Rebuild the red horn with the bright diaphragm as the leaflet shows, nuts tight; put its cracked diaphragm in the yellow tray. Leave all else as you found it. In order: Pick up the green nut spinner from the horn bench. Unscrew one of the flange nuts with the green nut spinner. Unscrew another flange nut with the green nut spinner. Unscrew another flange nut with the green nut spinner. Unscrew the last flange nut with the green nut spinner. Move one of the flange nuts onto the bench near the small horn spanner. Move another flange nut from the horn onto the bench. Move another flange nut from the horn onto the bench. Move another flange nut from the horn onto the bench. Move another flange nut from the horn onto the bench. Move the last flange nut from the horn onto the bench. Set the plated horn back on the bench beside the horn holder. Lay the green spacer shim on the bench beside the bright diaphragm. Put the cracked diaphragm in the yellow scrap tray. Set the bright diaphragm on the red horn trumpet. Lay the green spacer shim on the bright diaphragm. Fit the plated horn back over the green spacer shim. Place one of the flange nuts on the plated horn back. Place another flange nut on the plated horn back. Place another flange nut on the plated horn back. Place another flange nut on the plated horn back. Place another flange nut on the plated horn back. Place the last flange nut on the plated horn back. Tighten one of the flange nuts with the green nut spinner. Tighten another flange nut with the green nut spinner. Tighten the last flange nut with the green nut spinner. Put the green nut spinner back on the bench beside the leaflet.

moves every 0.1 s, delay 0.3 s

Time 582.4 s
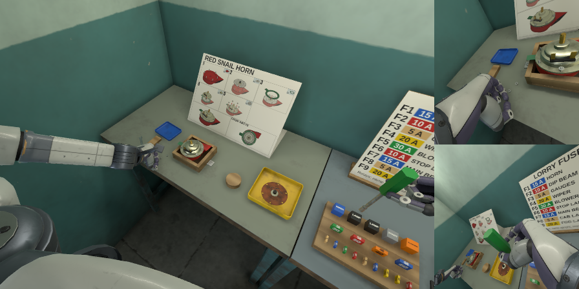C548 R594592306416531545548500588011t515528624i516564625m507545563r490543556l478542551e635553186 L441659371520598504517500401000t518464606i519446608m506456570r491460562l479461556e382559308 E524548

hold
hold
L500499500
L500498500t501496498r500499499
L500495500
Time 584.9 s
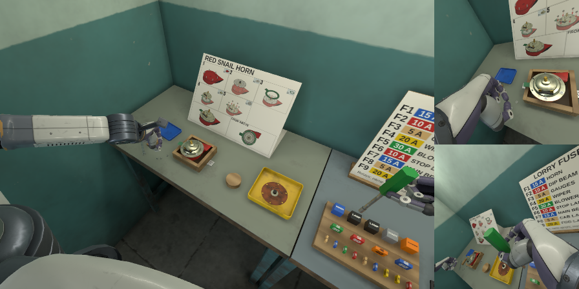C547 R594592306416531545548500588011t516528624i516564625m507545563r490543556l478542551e635553186 L450634375521598503512500401000t518464607i519447609m506456567r490458559l478460554e379554304 E524548

L514515506
L505511502
L501506500
hold
hold
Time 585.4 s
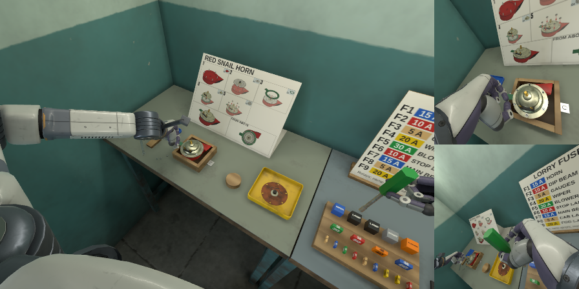C548 R594592306416531545548500588011t515528624i516564625m507545563r490543556l478542551e634553186 L463639380521598502509500400000t518464607i519447609m506456567r490458559l478460554e389558316 E524548

hold
hold
hold
L500499500
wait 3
Rt502512497 L503504501
L506508502
L505510501
L502508501i501504497
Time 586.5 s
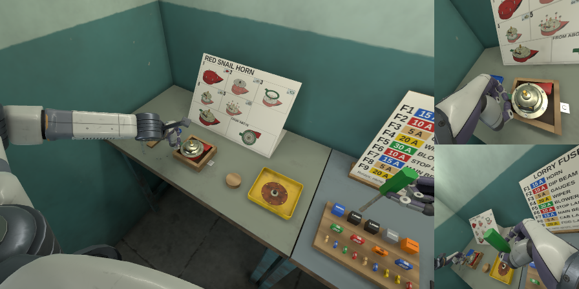C548 R594592306416531545548500588011t515528624i516564625m507545563r490543556l478542551e634553186 L463640381521598502509500400000t518464607i519447609m506456567r490458559l478460554e389559317 E524548

L500506500
L500504500
L500503500t500497499
L500502500
L500502500
